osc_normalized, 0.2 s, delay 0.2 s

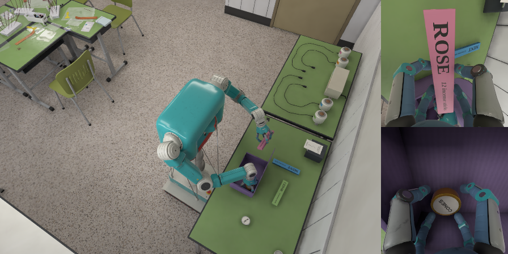R 468 -37 808, 15 1 -99, 66 74 10, 64, tips 0 -41 124, 44 0 124, 0 36 123, -34 0 123. L 422 265 930, 51 -14 -85, 67 68 29, 47, tips 0 28 123, 36 0 122, 0 -32 123, -30 0 122. Base. Camera 523 -736 2501, -32 44 -84, 84 54 -4

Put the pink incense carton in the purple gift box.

[-0.019, 0.002, 0.129, 0.000, 0.000, 0.000, 0.03, 0.000, 0.000, 0.000, 0.000, 0.000, 0.000, 0.000, 0.000, 0.000, 0.000, 0.000, 0.000, -0.034, -0.096, 0.045, -0.220, -0.052, -0.311, 0.50, 0.000, 0.000, 0.000, 0.000, 0.000, 0.000, 0.000, 0.000, 0.000, 0.000, 0.000, 0.000, 0.000, 0.000, 0.000]
